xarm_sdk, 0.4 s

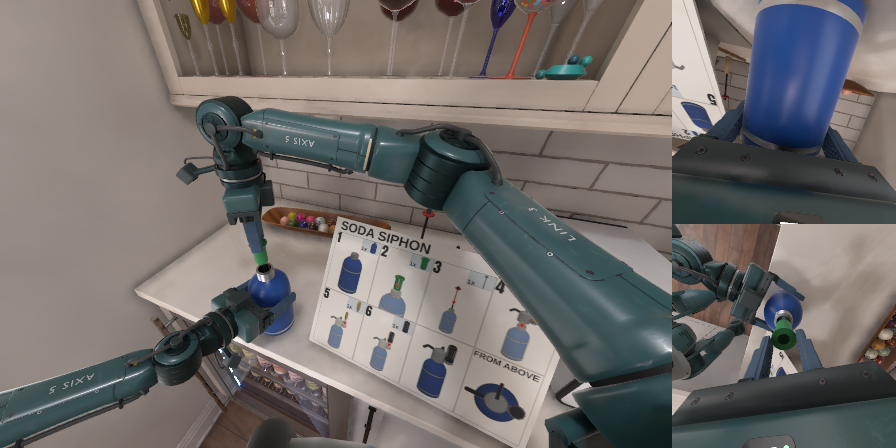R 482 48 262, 1 0 -100, 100 -1 1, 33. L 490 38 106, 69 -69 -21, 71 70 1, 90. Base. Camera 115 -20 528, 81 -19 -56, -23 -97 0
right.set_servo_cartesian([481.9, 47.9, 262.0, 179.5, -0.2, 89.2])
right.set_gripper_position(256)
left.set_servo_cartesian([490.0, 38.2, 106.4, 178.5, 77.8, 133.2])
left.set_gripper_position(699)
base.move(0.0, 0.0, 0.0)

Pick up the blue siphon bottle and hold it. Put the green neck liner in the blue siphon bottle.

right.set_servo_cartesian([478.7, 51.4, 259.4, 180.0, -0.8, 89.2])
right.set_gripper_position(173)
left.set_servo_cartesian([490.1, 38.4, 106.5, 178.9, 77.7, 133.6])
left.set_gripper_position(580)
base.move(0.0, 0.1, 0.0)
